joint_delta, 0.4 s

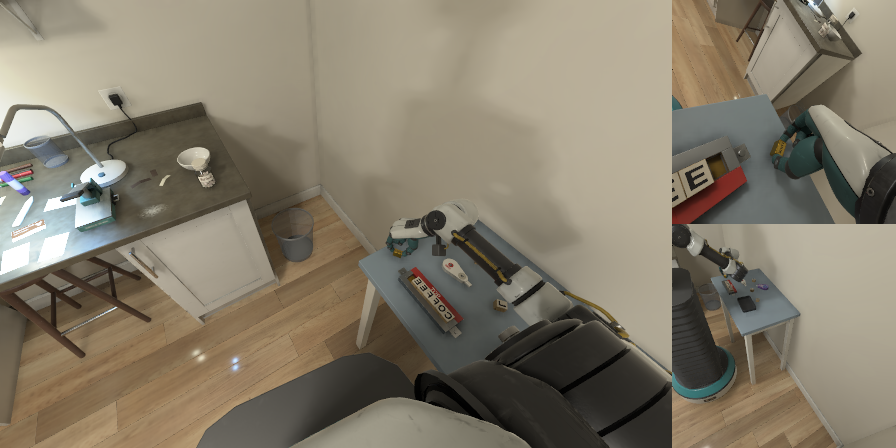R joints -5 48 102 70 -62 -39, 399 -381 863, 0 0 -100, 73 68 0, 11, tips 15 28 124, 15 64 125, 7 43 71, -10 40 63, -21 40 56. Torso joints 421. Base. Head -23 50. Camera 64 -36 1519, 59 -25 -77, -39 -92 0

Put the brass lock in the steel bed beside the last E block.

R472608554606528498489t501514496i502486496m500500495r500500496l500500497 B500500500
